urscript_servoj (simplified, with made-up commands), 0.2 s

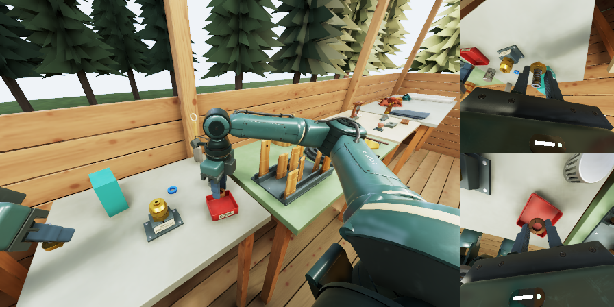R joints 94 55 -85 113 96 -97 -154, 415 -230 873, 0 0 -100, 53 -85 0, 32. L joints 117 49 -95 128 93 -71 47, 405 100 956, 40 -28 -88, 57 82 0, 30. Torso joints 251. Base. Camera 104 -51 1205, 71 -50 -50, -57 -82 0
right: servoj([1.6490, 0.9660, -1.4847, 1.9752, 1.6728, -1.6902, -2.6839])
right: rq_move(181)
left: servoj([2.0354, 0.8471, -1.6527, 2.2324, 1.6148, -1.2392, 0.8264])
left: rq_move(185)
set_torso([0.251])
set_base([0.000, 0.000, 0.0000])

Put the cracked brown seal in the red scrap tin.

right: servoj([1.5968, 0.9804, -1.5059, 1.9862, 1.6201, -1.6431, -2.6934])
right: rq_move(204)
left: rq_move(194)
